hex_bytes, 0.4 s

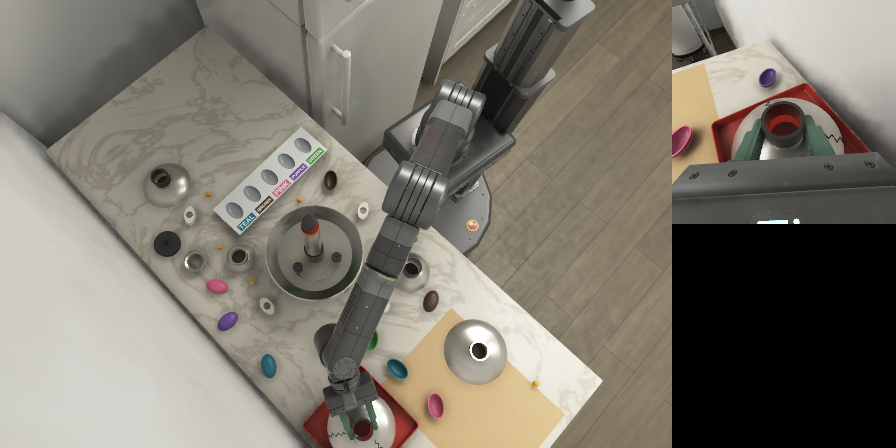R 58 1188 -115, 29 55 -78, -94 0 -35, 47. Camera 1266, 0 96 30, 100 0 0

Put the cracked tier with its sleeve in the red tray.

78680883C800800800A53
